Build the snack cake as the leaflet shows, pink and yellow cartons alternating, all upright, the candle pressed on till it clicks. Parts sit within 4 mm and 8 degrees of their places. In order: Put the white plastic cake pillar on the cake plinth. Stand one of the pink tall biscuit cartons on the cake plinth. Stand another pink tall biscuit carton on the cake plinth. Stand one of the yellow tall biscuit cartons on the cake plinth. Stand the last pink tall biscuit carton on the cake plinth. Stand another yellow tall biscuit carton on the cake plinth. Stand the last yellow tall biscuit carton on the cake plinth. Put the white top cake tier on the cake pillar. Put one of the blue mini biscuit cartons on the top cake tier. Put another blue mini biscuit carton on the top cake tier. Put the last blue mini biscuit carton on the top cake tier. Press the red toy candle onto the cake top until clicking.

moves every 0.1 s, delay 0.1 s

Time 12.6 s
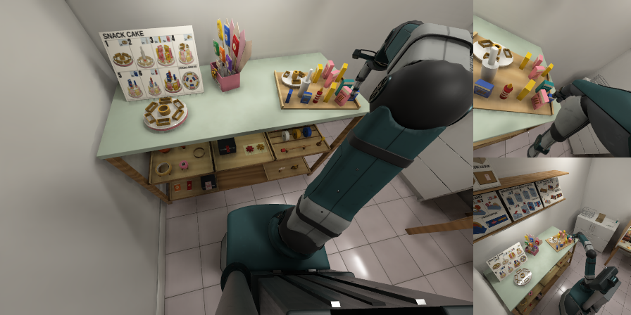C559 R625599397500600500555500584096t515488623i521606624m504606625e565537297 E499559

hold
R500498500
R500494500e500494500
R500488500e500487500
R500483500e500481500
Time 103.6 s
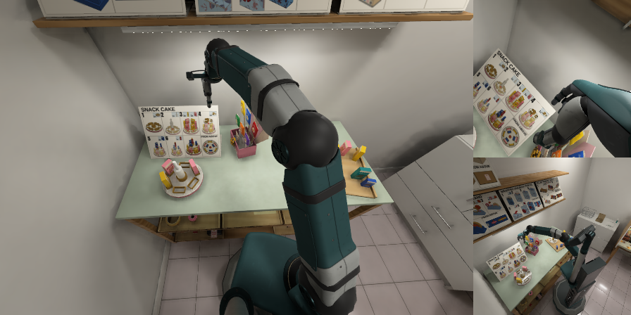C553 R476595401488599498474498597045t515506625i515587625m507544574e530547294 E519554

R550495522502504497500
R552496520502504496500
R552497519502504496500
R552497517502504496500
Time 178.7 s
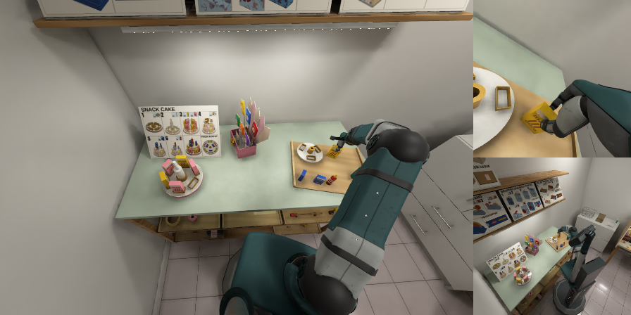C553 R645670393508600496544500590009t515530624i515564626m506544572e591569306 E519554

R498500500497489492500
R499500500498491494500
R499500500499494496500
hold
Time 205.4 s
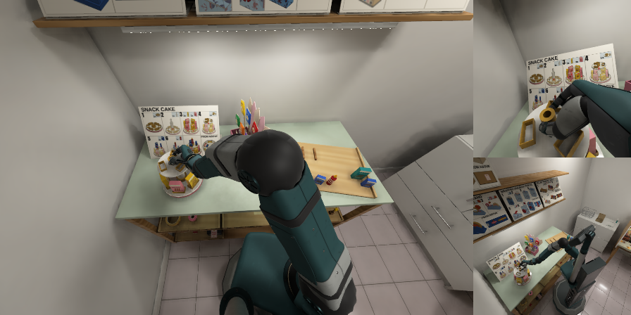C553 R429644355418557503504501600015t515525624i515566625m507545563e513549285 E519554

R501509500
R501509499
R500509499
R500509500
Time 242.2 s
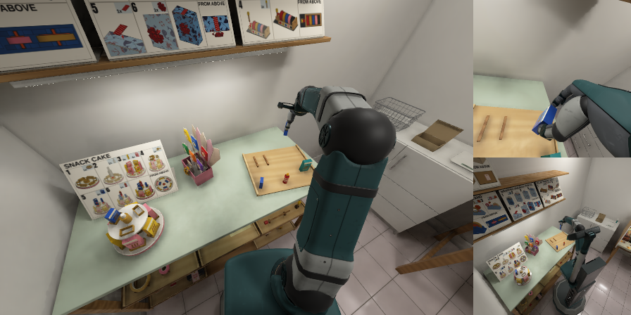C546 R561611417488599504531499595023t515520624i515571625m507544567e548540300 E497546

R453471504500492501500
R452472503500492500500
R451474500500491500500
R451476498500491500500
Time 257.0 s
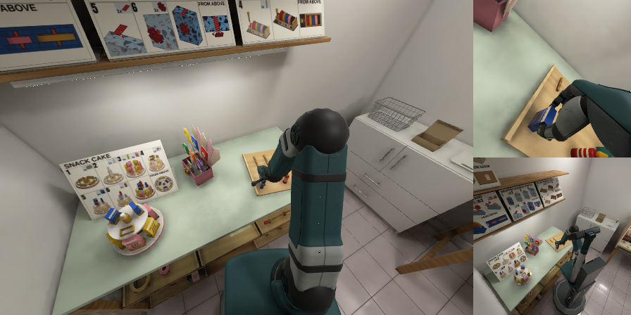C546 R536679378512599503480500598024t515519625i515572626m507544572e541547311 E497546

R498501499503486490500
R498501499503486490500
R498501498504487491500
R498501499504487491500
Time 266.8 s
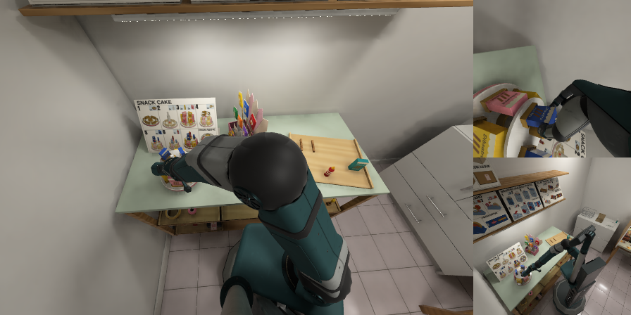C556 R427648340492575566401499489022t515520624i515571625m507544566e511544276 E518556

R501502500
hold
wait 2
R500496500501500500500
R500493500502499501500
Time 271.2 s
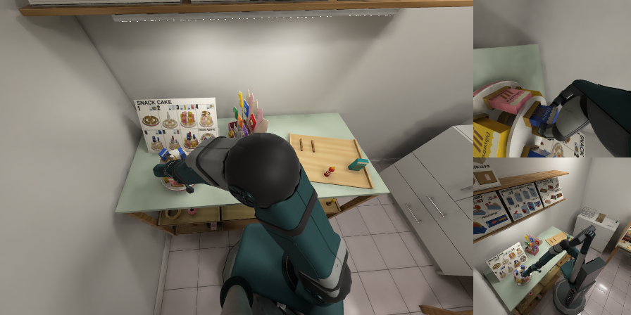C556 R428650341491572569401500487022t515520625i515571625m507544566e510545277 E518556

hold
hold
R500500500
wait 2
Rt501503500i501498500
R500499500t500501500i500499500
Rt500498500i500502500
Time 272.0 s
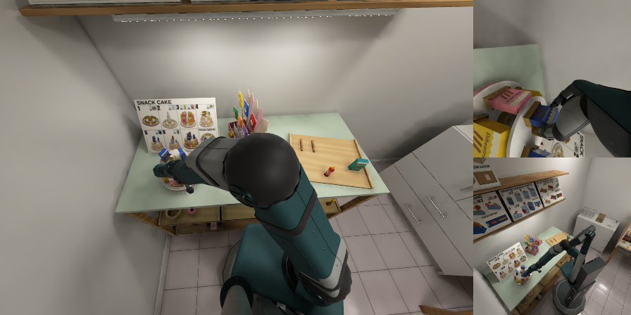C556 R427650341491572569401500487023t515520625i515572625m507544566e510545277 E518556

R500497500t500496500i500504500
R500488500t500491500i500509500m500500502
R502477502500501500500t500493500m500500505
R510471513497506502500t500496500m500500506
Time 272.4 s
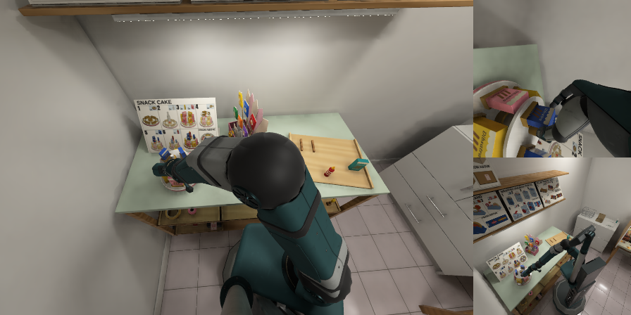C556 R428646341491572569401500487034t515513625i515580625m507544569e512543275 E518556

R520469526495511504500m500500505
R526471534494514506500
R529472535493515507500
R531474534493516507500
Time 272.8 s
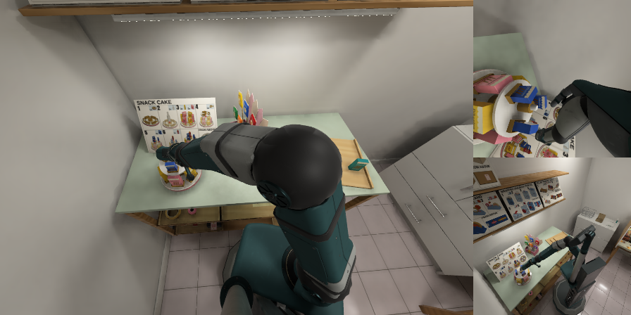C556 R437633353497577563401492506036t514512625i515581625m507544573e521539275 E518556

R532474534494516507500t501501500m500500501
R533475533494515507500
R534475532494515507500
R536475531495515507500
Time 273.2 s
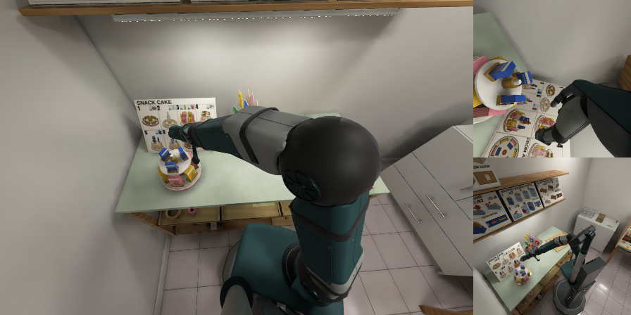C556 R451623366502583556406483530035t515512625i515581625m507544574e528536274 E518556

R537475530495516508500
R538475529495516508500
R539475528495515508500
R540476526496515508500
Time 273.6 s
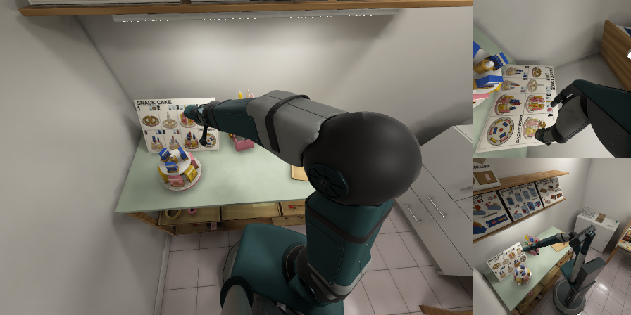C556 R466612377504588548418475552035t515512625i515581625m507544574e534534273 E518556

R540477525496515508500
R541478524496515508500
R542479522496515508500
R543482520497515509500
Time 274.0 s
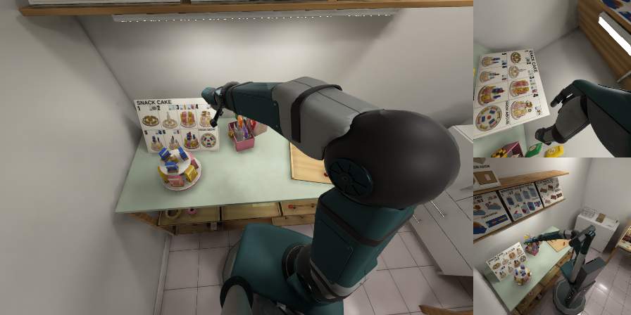C556 R483603387503591541435470570035t515512625i515581625m507544574e540533272 E518556

R544484518497515509500
R545486517497515509500
R546488515498515509500
R546491513498515509500
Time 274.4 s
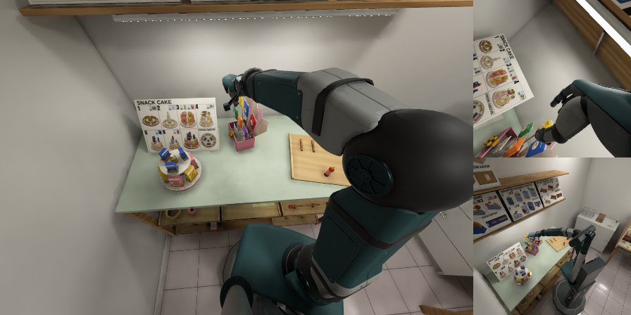C556 R501597394499593537458466584035t515512625i515581625m507544574e544532271 E518556

R547493511498515509500
R547495509499515510500
R547497507499515510500
R548499504499515509500
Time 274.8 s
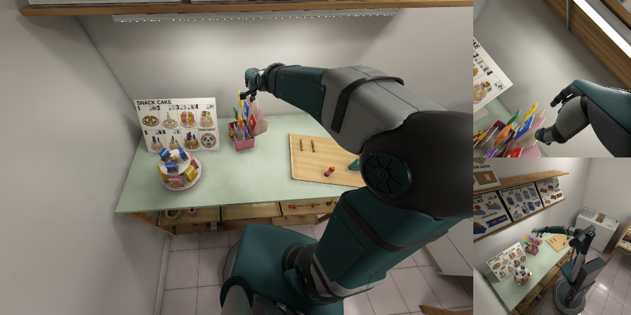C556 R520595397493593536483463591035t515512625i515581625m507544574e548531270 E518556

R548501503499515509500
R548503501500515510500
R548505499500515510500
R547508497500515509500
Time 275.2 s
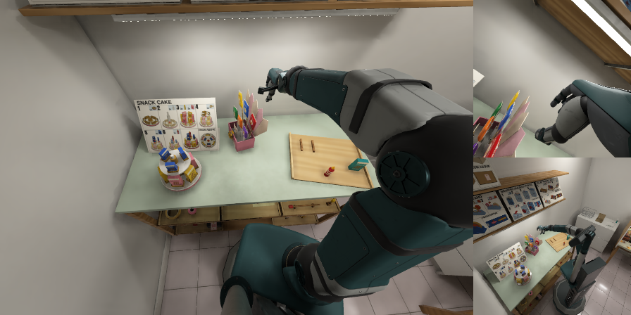C556 R539596398488592538509463593035t515512625i515581625m507544574e551531267 E518556

R547510495500515509500
R547512493501515510500
R546514491502515510500
R546517489502515509500
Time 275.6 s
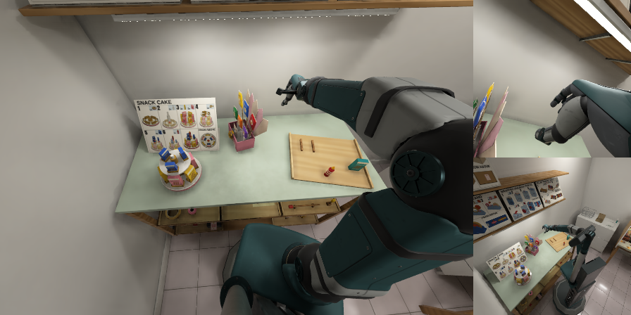C556 R557601395483589542535465587035t515512625i515581625m507544574e553530266 E518556

R545519488502515509500
R544521486502515510500
R544524483502515510500
R543526481502515509500
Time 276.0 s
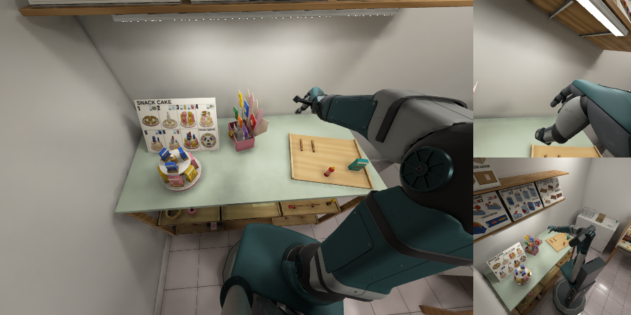C556 R575609389480585549558470576035t515512625i515581625m507544574e556530266 E518556

R542528480503515509500
R541529479504515509500
R540530477504515509500
R538531475504515509500
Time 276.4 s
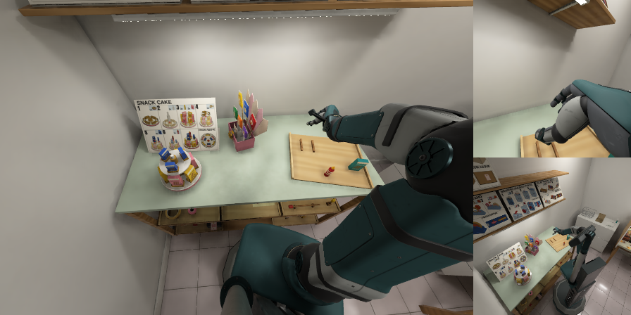C556 R592621381480579558577476560035t515512625i515581625m507544574e560531269 E518556

R537531474504515509500
R536532474505515509500
R536531473505515508500
R534531471505515508500
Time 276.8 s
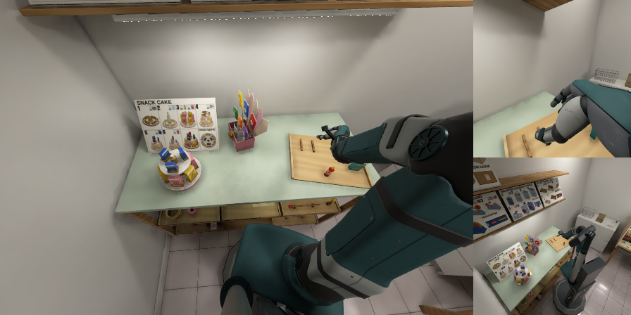C556 R606634370483572568590484540035t515512625i515581625m507544574e566534274 E518556

R532531470506515508500
R531532470506515508500
R530532470506515508500
R527531470506514508500
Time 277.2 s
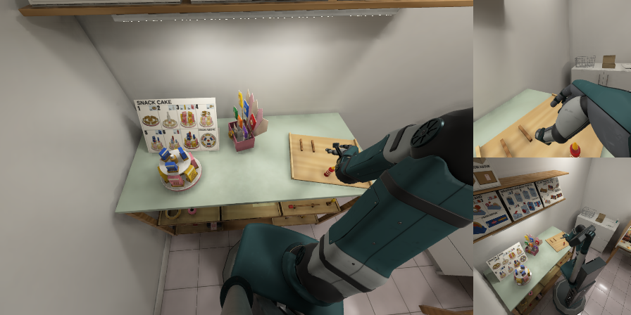C556 R619648358490563577598493518035t515512625i515581625m507544574e576539281 E518556

R523528472506513507500
R515517482
R507506493501503501500
R502501498
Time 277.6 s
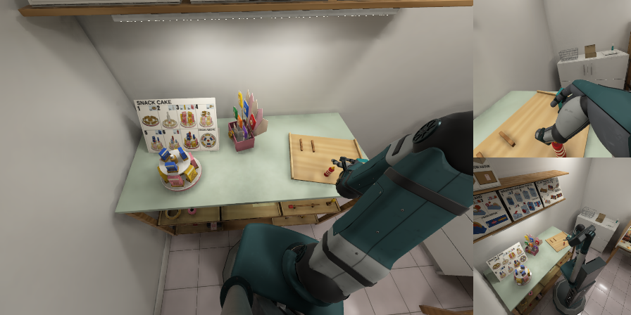C556 R625655351496558581600499506035t515512625i515581625m507544574e583543285 E518556

hold
hold
hold
R502506497500501500500
R504512494501502501500
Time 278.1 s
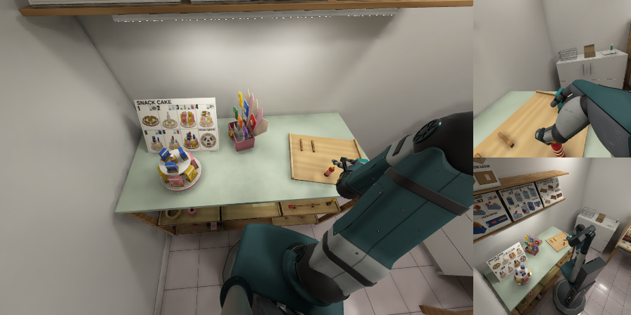C556 R626655351496558581600499506035t515512625i515581625m507544574e584544285 E518556

R504510496
hold
R500500499
hold
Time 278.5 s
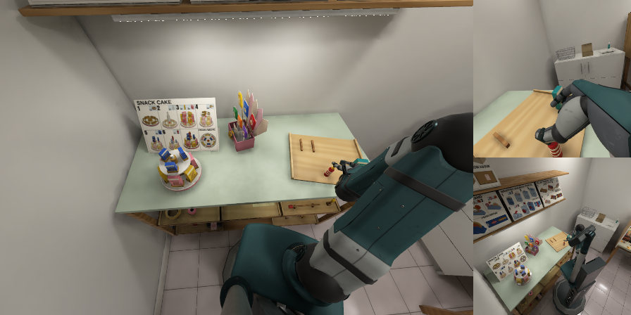C556 R627659349497558582600500504035t515512625i515581625m507544574e586546287 E518556

hold
hold
hold
R498507500t500504500i500495500
R496515501
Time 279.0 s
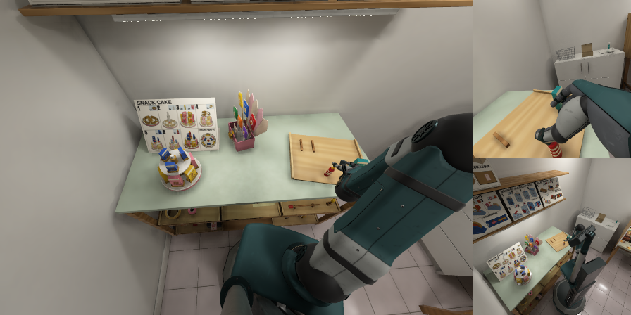C556 R627659349497558582600499504035t515512625i515581625m507544574e586546287 E518556

R495522502500499501500t500504500i500495500
R494525502t500504500i501496500
R494526501500499500500t500500499i501499500
R496525500t500505499i501495499m500500498
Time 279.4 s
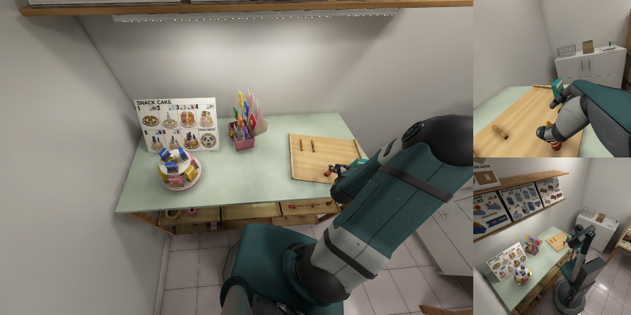C556 R625668350495558582600500505027t515517625i515575625m507544574e591555295 E518556

R498520500t500502500i500499500m499500500
R500514500t500503500i500497500m500500499
R500507499t499499500i499502500m500500501
Rt499500500i499501500
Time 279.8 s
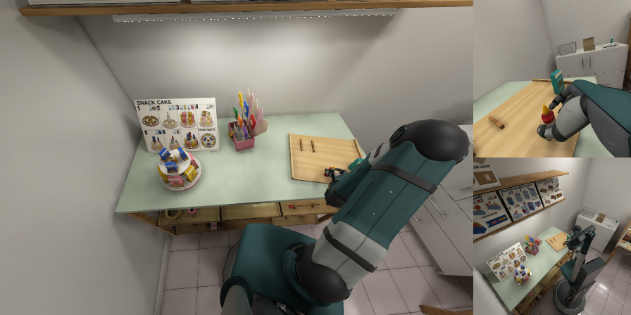C556 R624676350495558582600500506023t516520624i516572625m506544573e594560299 E518556

R500500500
hold
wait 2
Rt500505500i500496500
hold
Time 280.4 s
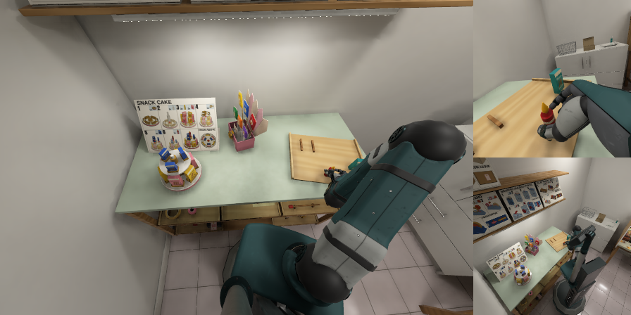C556 R624676350495558582600500506023t515521624i515573625m506544574e594560299 E518556

Ri500496500
Rt500504500i500496500
Rt500504500i500496500
Rt500504500i500496500
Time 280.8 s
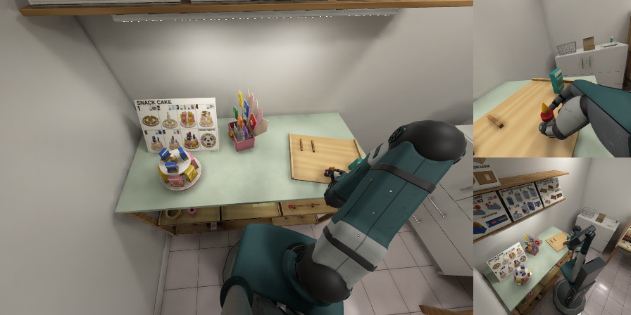C556 R624676350495558582600500506015t515526624i515568625m506544574e594560299 E518556

Rt500504500i500496500
Rt500501500i500495500
Rt500503499i500496499
Rt501509498i502492498m500500497
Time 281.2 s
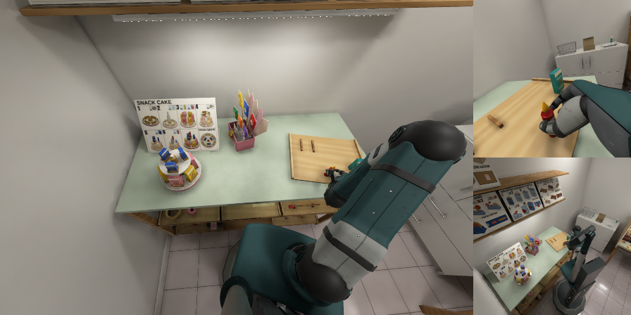C556 R624676350495558582600500506012t515527625i515565626m506544574e594560299 E518556

Rt501514496i502489496
Rm500500497
R500494500t501513497i501488497m500500497
R500482500m500500497
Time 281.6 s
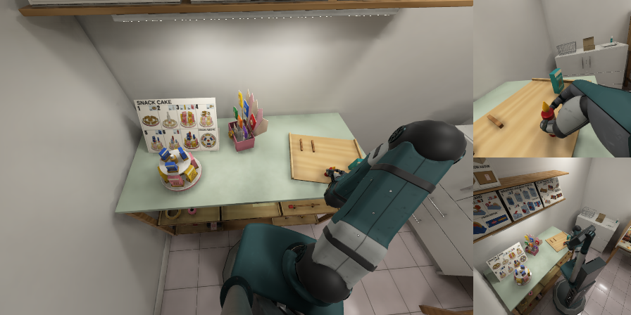C556 R624675350495558582600500506010t515530624i515565625m507544570e594560298 E518556

R494470504500498500500m500500497
R484462510500495500500m500500497
R476459516500493500500
R472458518500492500500m500500497
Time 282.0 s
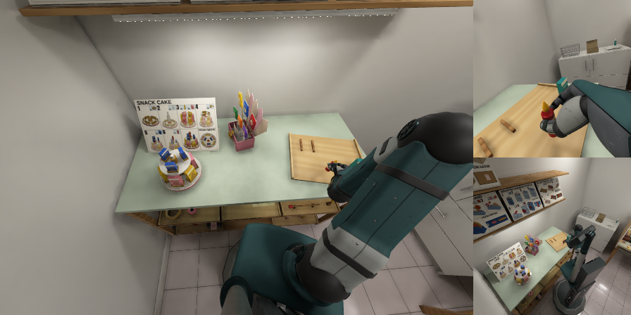C556 R618660354491558581599500511010t515529624i515565625m507544567e583547290 E518556

R470458518500492500500
R469458517500492500500m500500497
R468459516500492500500
R468459515500492500500
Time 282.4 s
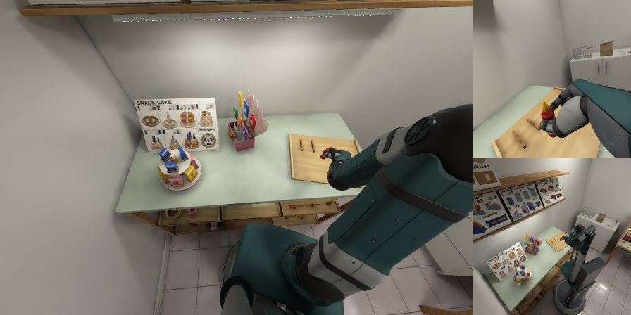C556 R605643360482558579597500523010t515529624i515565625m507544563e569535277 E518556

R467459515500492501500m500501499
R466459514500492501500
R466459513500492500500
R466459512500491500500
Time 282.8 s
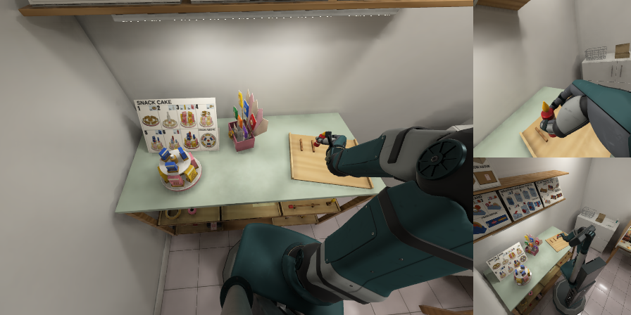C556 R592625366472558577594500534011t515529624i515565625m507545562e558530262 E518556

R465459511500491500500
R465459511500491500500
R464460510500491500500
R462462509500491500500
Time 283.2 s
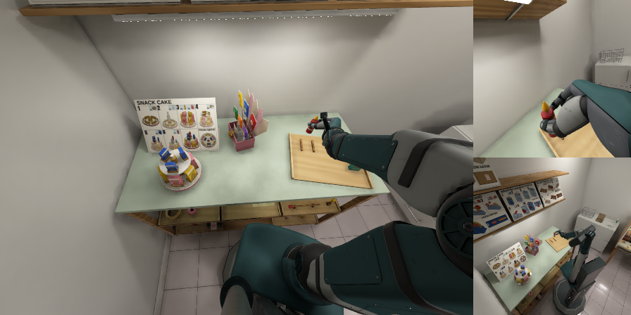C556 R577608370463558573589500545011t515529624i515565625m507545562e552528249 E518556

R460463509500491501500
R459465509500490501500
R457468509500490500500
R455470509501489500500
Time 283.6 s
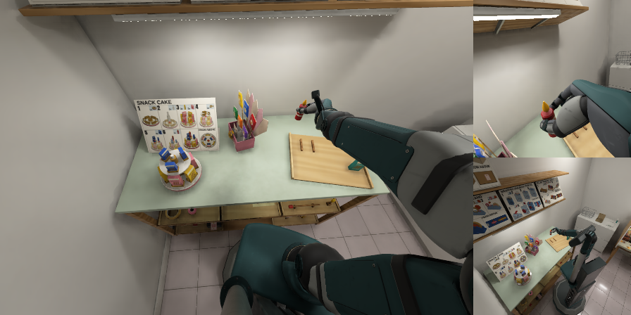C556 R560593373454558567582500557011t515529624i515565625m507545562e551528241 E518556

R452473508501489500500
R450477507500489501500
R448482506500488501500
R447487506500488500500
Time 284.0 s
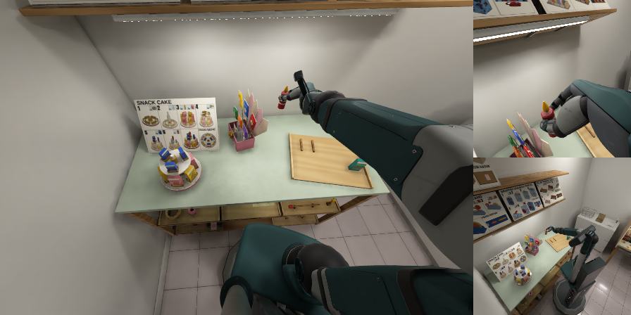C556 R540583376443558559572500569011t515530624i515565625m507545562e552528240 E518556

R445492505500488500500
R444497503500488501500
R444503502500488501500
R445507501501488500500
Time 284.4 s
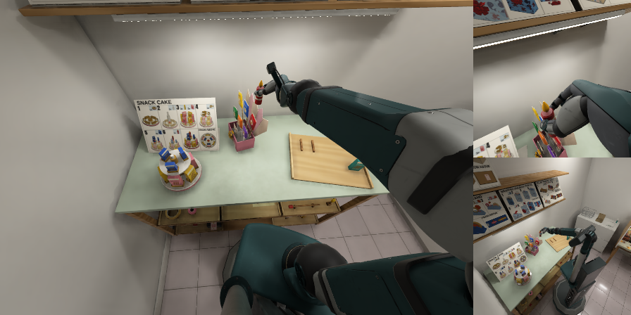C556 R517581377434558548559500581011t515530624i515565625m507545562e552528244 E518556

R445512499500489500500
R446516498500489501500
R448520497500490501500
R449523496500490501500
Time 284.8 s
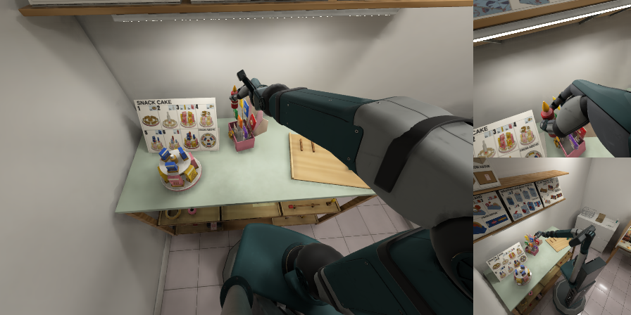C556 R495587376428558537546500589011t515530624i515565625m507545562e550528252 E518556

R450526494500490500500
R451527493500490500500
R452527491500491501500
R453528490500491501500
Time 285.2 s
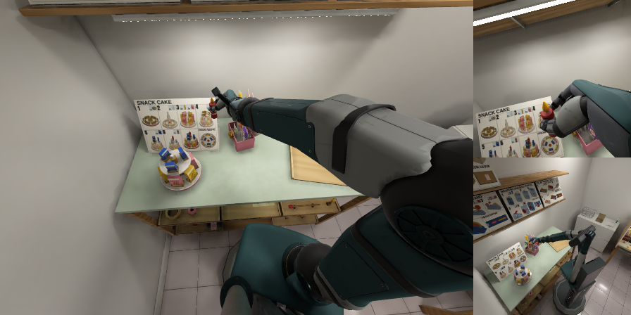C556 R475597373423558527533501594011t515530624i515565625m507545562e544530262 E518556

R453528489501491501500
R453527487501491501500
R454527485500491500500
R455527483500491500500
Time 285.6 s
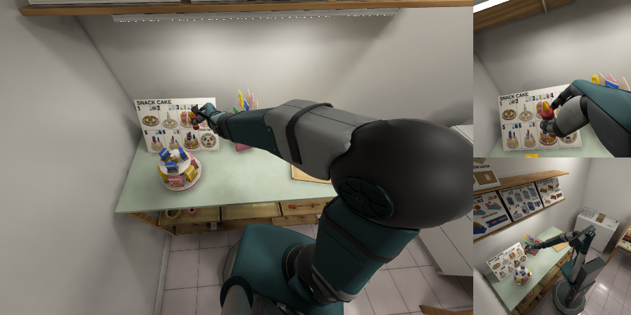C556 R455609368420558517521500598011t515530624i515565625m507545562e536533270 E518556

R456527482500492501500
R456527481500492501500
R458526480500492500500
R461524479500492500500
